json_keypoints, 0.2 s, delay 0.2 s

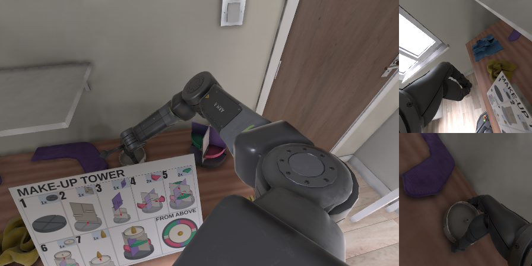R 586 -275 17, 0 0 -100, 97 -25 0, 96, tips 15 -20 120, 21 112 121, 4 105 125, -12 101 121, -28 102 104. L 412 74 383, 0 0 -100, -52 -85 0, 0, tips 14 -40 123, 23 -47 125, 7 -50 125, -10 -41 61, -21 -40 55. Base. Head -52 45. Camera 45 -65 673, 43 -56 -71, -79 -61 1
{"right": {"points": [585.8, -274.9, 136.6, 530.2, -260.2, 16.4, 642.5, -289.2, 16.9], "thumb": [15.0, -19.7, 119.9], "index": [20.8, 112.4, 121.4], "middle": [4.1, 105.3, 124.9], "ring": [-12.1, 101.5, 121.4], "little": [-28.1, 101.7, 103.7]}, "left": {"points": [411.7, 74.7, 503.1, 406.3, 65.6, 383.1, 416.7, 82.7, 383.0], "thumb": [13.6, -40.3, 123.4], "index": [23.3, -47.2, 124.6], "middle": [6.6, -50.2, 125.1], "ring": [-9.5, -41.5, 60.5], "little": [-21.0, -39.9, 54.8]}, "base": [0.0, 0.0, 0.000], "head": [-0.910, 0.790]}

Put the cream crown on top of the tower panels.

{"right": {"points": [585.9, -274.9, 135.5, 530.6, -260.4, 15.3, 642.0, -289.1, 15.7], "thumb": [14.3, -0.4, 125.1], "index": [20.8, 99.3, 126.9], "middle": [4.1, 100.0, 125.9], "ring": [-12.1, 97.7, 122.3], "little": [-28.1, 99.7, 104.7]}, "left": {"points": [411.9, 74.5, 503.0, 406.5, 65.4, 383.1, 416.9, 82.6, 383.0], "thumb": [15.3, -44.3, 122.2], "index": [24.3, -49.6, 124.8], "middle": [6.5, -48.8, 124.8], "ring": [-9.6, -41.7, 60.3], "little": [-20.7, -39.9, 54.7]}}
